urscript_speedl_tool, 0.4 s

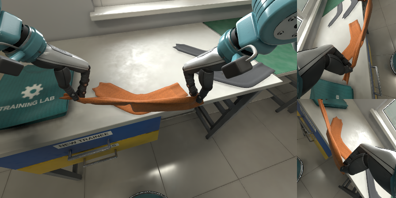R 127 259 213, 14 97 -21, -53 25 81, 0, tips 15 33 125, 17 49 125, 4 49 125. L -190 259 220, -15 97 -20, -59 -25 -77, 0, tips 15 -36 125, 20 -50 125, 3 -48 125. Base. Head 0 52. Camera 1193, 0 79 62, 100 0 0

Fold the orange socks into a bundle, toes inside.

speedl(in_tool([-0.068, 0.115, 0.040, -0.14, 0.00, 0.00]), a=5) # right
rq_move(255) # right
set_thumb([0.000, 0.000, 0.000]) # right
set_index([0.000, 0.000, 0.000]) # right
set_middle([0.000, 0.000, 0.000]) # right
speedl(in_tool([-0.071, -0.113, 0.041, 0.13, 0.00, 0.00]), a=5) # left
rq_move(255) # left
set_thumb([0.000, 0.000, 0.000]) # left
set_index([0.000, 0.000, 0.000]) # left
set_middle([0.000, 0.000, 0.000]) # left
set_base([0.000, 0.000, 0.000])
set_head([0.00, 0.00])
